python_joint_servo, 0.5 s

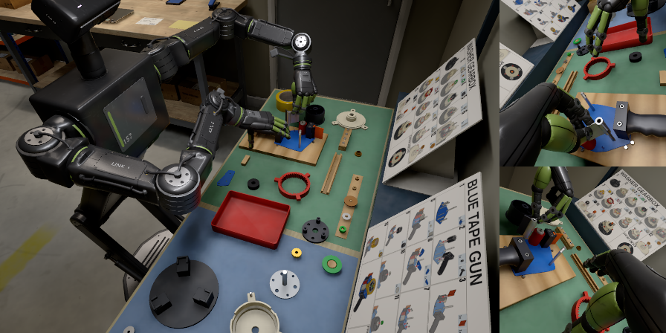R joints 80 -5 -89 101 30 -78 75, 405 215 129, 21 14 -97, 79 56 25, 96, tips 15 -12 123, 21 106 124, 4 106 125, -13 107 122, -28 104 102. L joints 104 79 -114 82 137 -66 -61, 436 406 117, -13 -20 -97, -58 81 -8, 0, tips 15 -41 124, 23 -53 125, 6 -53 125, -10 -43 56, -22 -42 51. Torso joints 436. Base. Camera 713 -524 799, -33 63 -70, 92 40 -7
right.servo_j([1.392, -0.087, -1.561, 1.770, 0.532, -1.356, 1.312])
right.gripper.move(0.096)
right.move_thumb(0.015, -0.012, 0.123)
right.move_index(0.021, 0.106, 0.124)
right.move_middle(0.004, 0.106, 0.125)
right.move_ring(-0.013, 0.107, 0.122)
right.move_little(-0.028, 0.104, 0.102)
left.servo_j([1.817, 1.372, -1.993, 1.434, 2.398, -1.158, -1.063])
left.gripper.move(0.000)
left.move_thumb(0.015, -0.041, 0.124)
left.move_index(0.023, -0.053, 0.125)
left.move_middle(0.006, -0.053, 0.125)
left.move_ring(-0.010, -0.043, 0.056)
left.move_little(-0.022, -0.042, 0.051)
torso.move(0.436)
base.move(0.000, 0.000, 0.000)

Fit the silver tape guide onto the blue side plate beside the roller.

left.servo_j([1.714, 1.356, -2.000, 1.415, 2.439, -1.080, -1.141])
left.move_thumb(0.016, -0.052, 0.120)
left.move_index(0.022, -0.047, 0.123)
left.move_middle(0.005, -0.049, 0.123)
left.move_ring(-0.011, -0.043, 0.056)
